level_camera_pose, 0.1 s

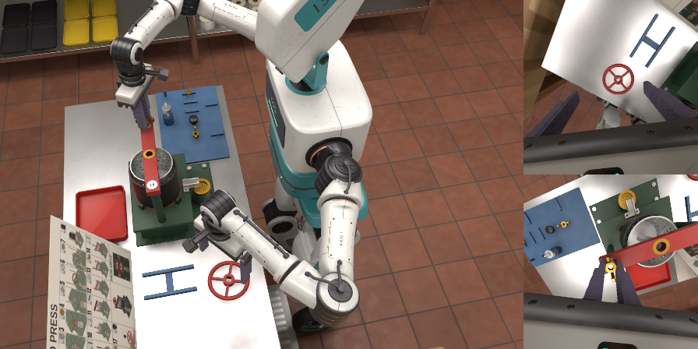R -317 1133 976, 0 100 0, -29 0 -96, 20. L -78 1205 576, 0 100 0, -77 0 64, 128. Base. Camera 1409, 1 82 57, 100 -1 0
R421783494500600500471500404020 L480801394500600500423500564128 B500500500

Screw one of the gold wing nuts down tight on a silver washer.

R421783494500600500432500427013
